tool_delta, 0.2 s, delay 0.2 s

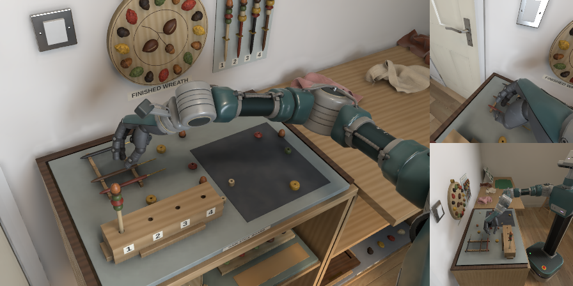R -162 632 640, -37 88 -30, -66 -2 75, 15, tips 15 32 124, 24 63 126, 6 63 125, -10 40 66, -21 39 59. Base. Camera 785, 3 67 74, 100 -5 0

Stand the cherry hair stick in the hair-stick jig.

R447529548491525516503t500498500i500500500m500500500r500500501l500500501 B500500500
